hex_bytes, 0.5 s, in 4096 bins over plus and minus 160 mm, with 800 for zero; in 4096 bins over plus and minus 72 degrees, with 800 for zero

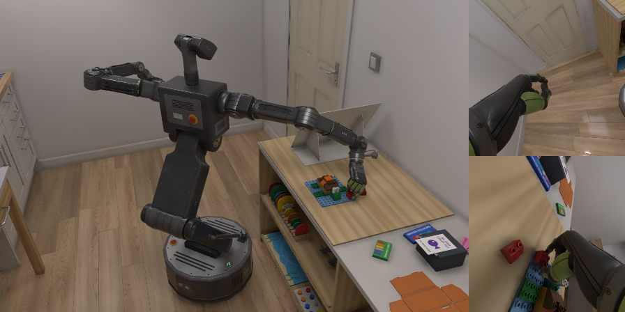R 466 1078 1398, -39 91 -10, 23 0 -97, 14, tips 14 27 124, 16 68 126, 7 45 63, -10 43 56, -22 41 51. L -467 886 2129, 0 100 2, -79 1 -61, 0, tips 33 -78 94, 29 -110 121, 5 -41 64, -9 -38 59, -22 -37 54. Base. Camera 1118, -2 52 85, 100 5 0

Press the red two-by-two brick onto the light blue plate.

8247F986A800800800FF58298FA77083271A7738008008008008008008008008007F5804805800800800FFF800800800800800800800800800800800800800800800800800800
